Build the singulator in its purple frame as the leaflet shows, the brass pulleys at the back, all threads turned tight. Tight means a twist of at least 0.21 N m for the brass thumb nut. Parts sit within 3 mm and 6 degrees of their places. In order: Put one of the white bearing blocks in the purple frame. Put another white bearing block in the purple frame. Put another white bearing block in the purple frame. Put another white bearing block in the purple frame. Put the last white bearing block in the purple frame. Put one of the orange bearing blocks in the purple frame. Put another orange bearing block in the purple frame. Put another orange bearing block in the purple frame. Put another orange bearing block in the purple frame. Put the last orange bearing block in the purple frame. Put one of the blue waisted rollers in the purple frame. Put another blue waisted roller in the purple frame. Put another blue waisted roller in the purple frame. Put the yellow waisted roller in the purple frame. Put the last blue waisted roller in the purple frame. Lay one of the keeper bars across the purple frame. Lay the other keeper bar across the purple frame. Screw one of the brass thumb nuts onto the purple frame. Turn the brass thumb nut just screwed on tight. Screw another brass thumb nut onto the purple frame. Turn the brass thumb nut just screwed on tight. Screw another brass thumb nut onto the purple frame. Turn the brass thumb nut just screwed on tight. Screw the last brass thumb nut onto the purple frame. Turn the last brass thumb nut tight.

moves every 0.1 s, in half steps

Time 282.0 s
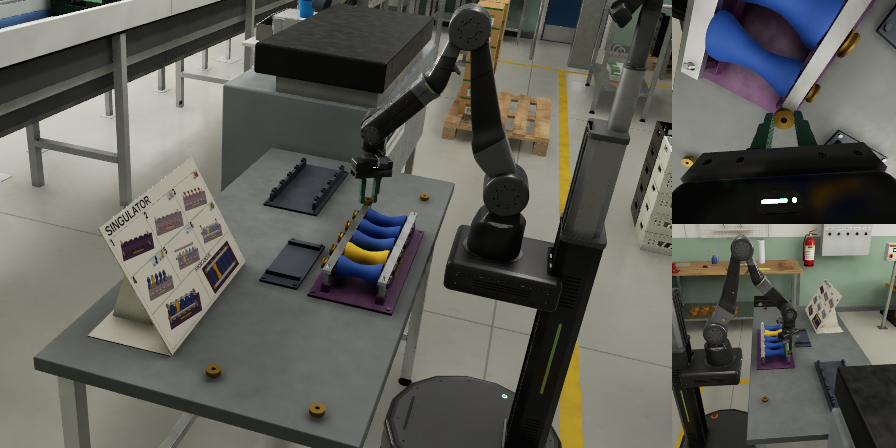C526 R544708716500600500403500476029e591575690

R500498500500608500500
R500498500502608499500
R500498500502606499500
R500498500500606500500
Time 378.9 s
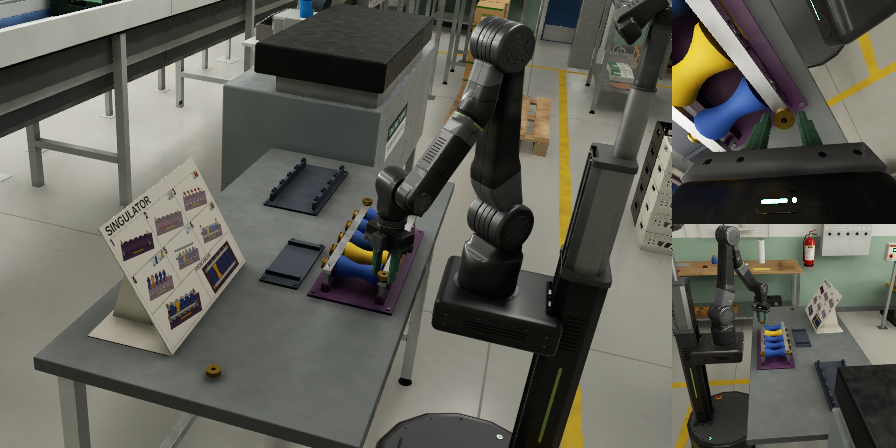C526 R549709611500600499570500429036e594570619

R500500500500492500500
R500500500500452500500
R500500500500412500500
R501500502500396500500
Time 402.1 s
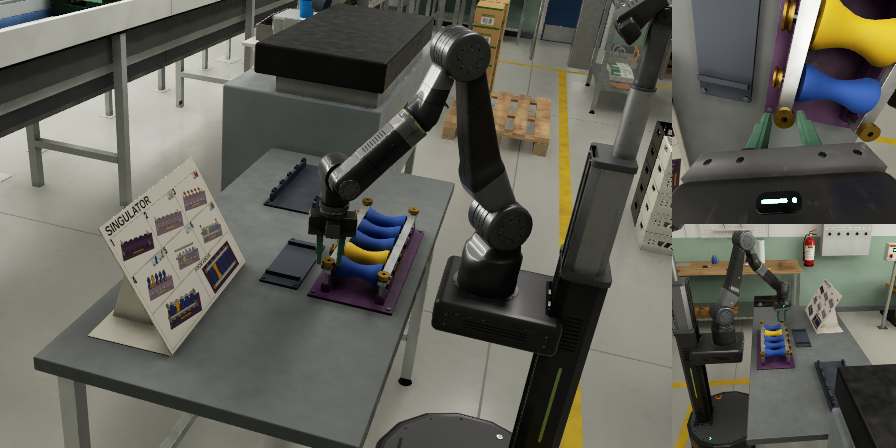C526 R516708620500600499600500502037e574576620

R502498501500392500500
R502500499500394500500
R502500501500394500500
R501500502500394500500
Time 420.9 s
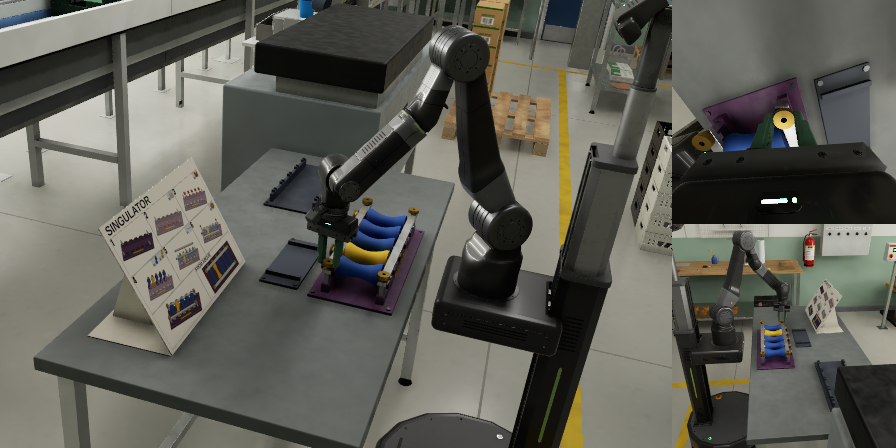C526 R516708621500600500418500558029e573576620

R500498500500608500500
R500498500500608500500
R500498500500606500500
R500498500500606500500
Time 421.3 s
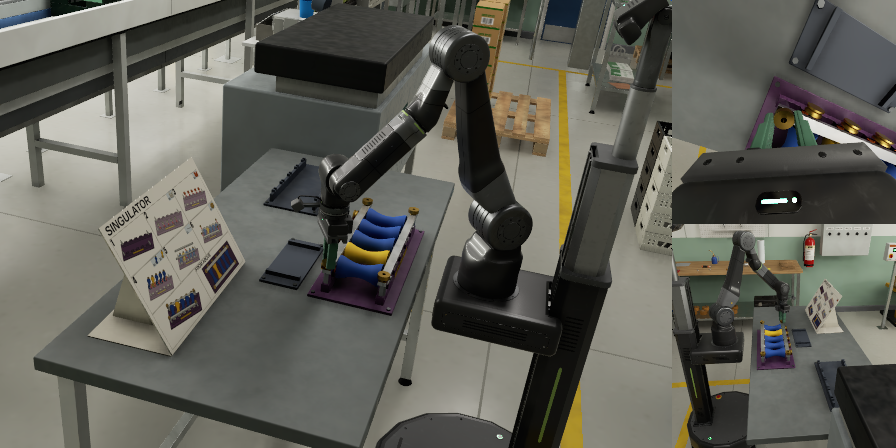C526 R516708621500600500487500599029e573576620

R500498500500606500500
R500498500500606500500
R500498500500608500500
R500498500500608500500
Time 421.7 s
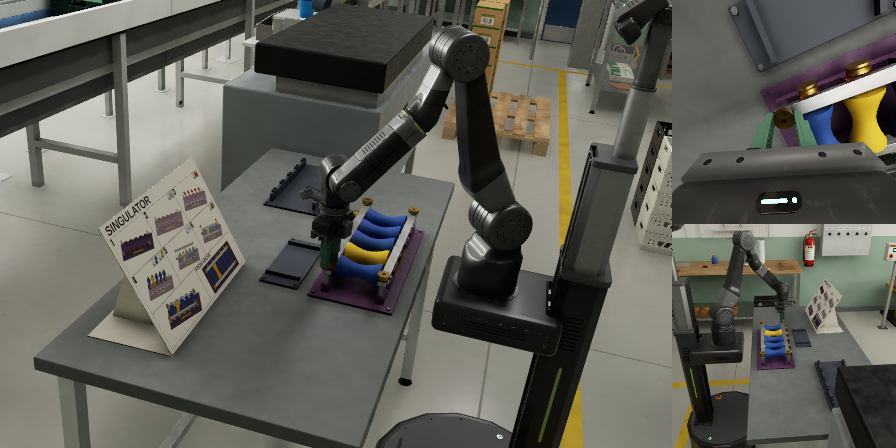C526 R516708621500600500564500577029e573576620

R500498500500606500500
R500498500500606500500
R500498500500606500500
R500498500500608500500
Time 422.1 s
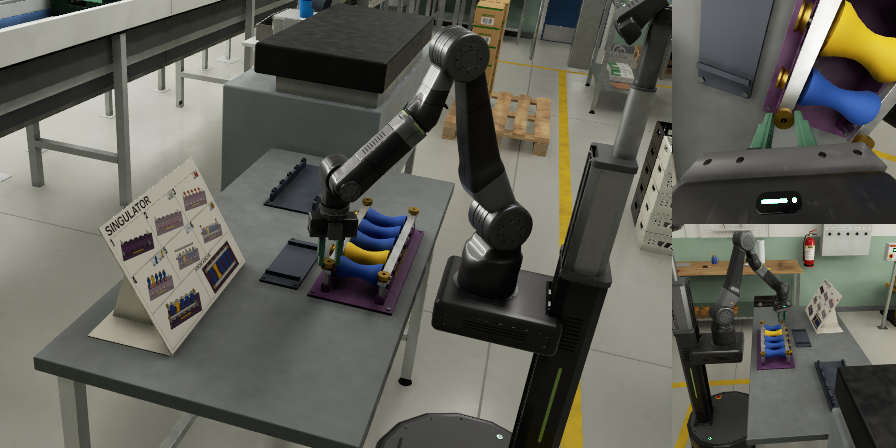C526 R516708621500600500600500506029e573576620

R500498500500608500500
R500498500500606500500
R500498500500606500500
R500498500500600500510
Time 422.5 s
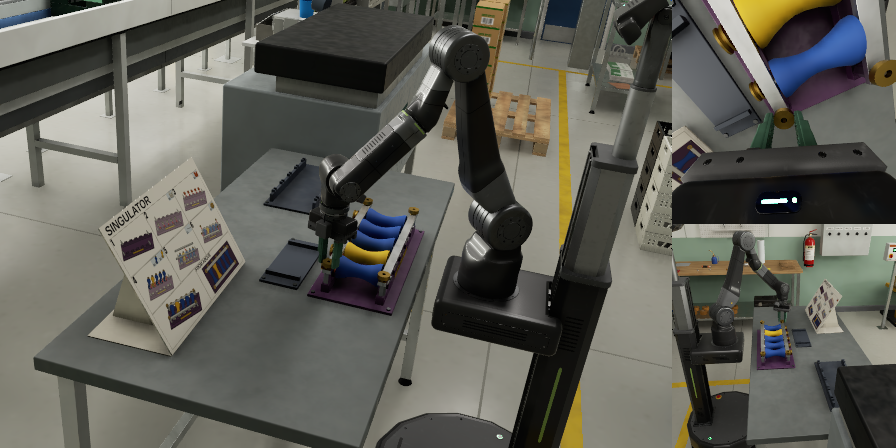C526 R516709621500600500572500431029e573576620

R500498500500562500508
hold
hold
R502500499500492500500
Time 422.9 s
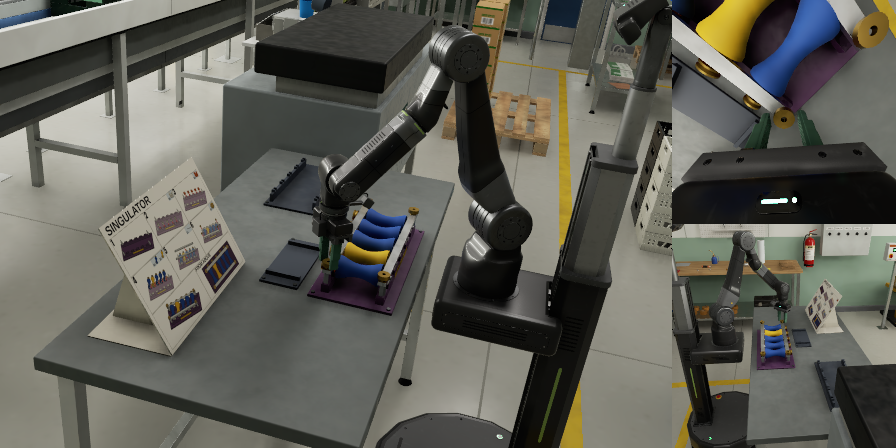C526 R516708621500600500551500414039e573576620

R502500501500454500500
R502500501500414500500
R502498501500396500500
R502498501500394500500
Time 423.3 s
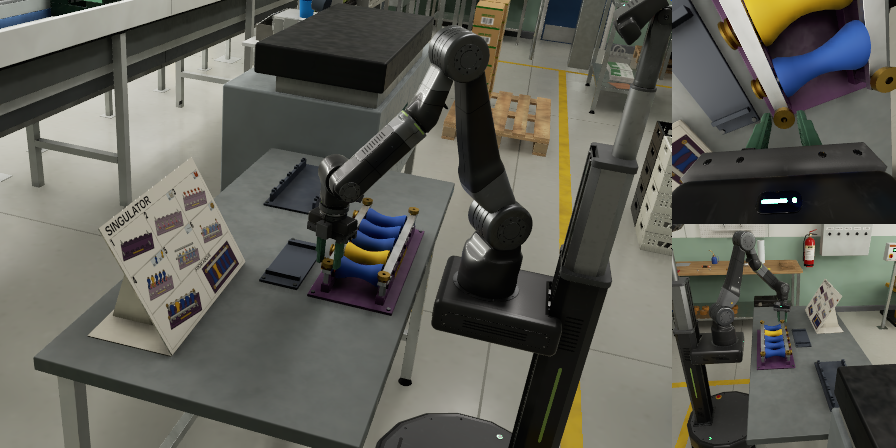C526 R516709621500600500588500453037e573576620

R502498501500394500500
R502500499500394500500
R502500499500392500500
R502500501500392500500
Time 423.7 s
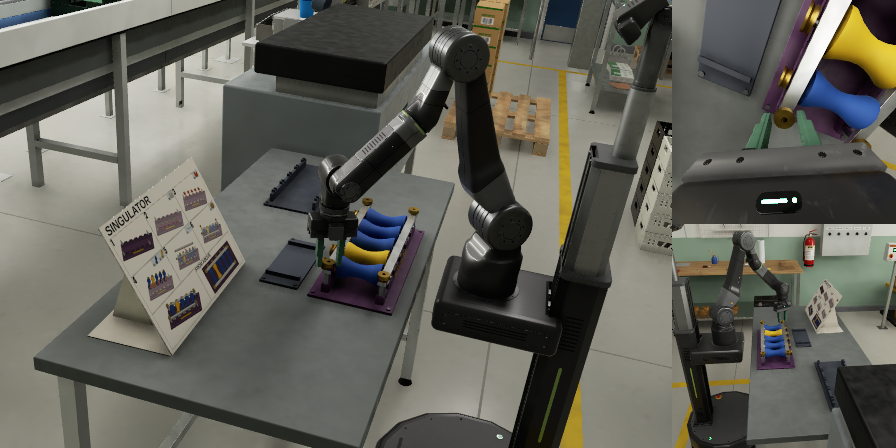C526 R516709620500600500597500522037e573576620

R501498502500394500500
R501498502500394500500
R502498499500394500500
R502500499500394500500
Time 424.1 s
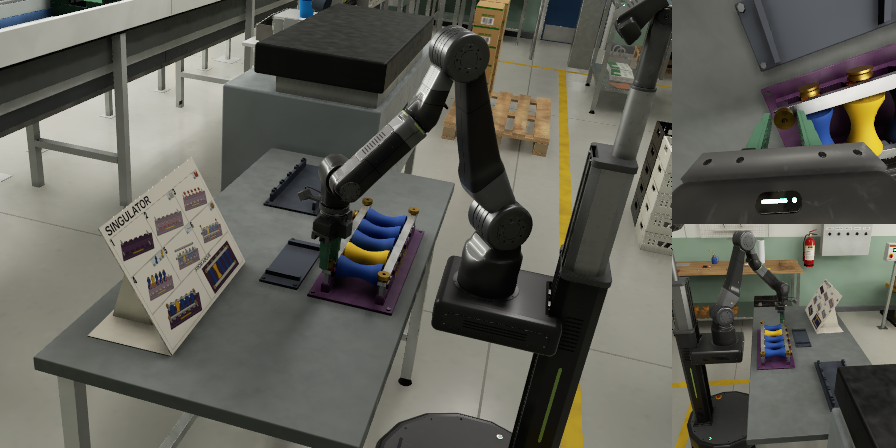C526 R516708621500600500550500587037e573576620

R502500501500394500500
R501498502500394500500
R501498502500394500500
R502500501500392500500
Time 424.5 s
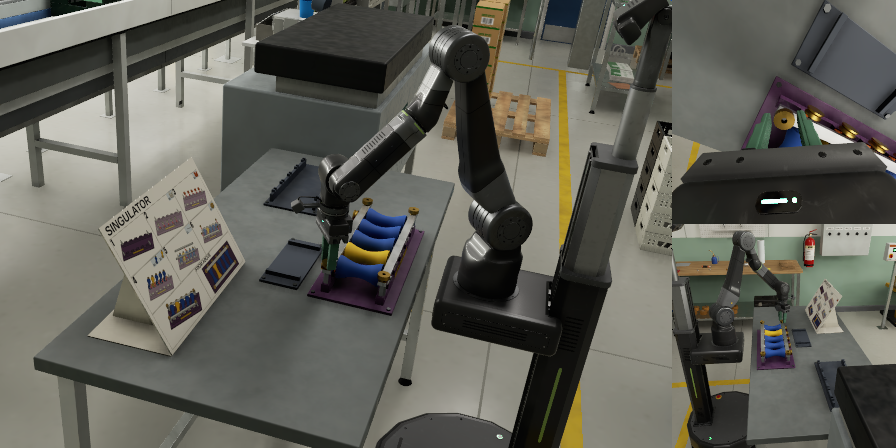C526 R516708621500600500471500596037e573576620

R502500499500392500500
R502498499500394500500
R502498501500394500500
R501498502500394500500
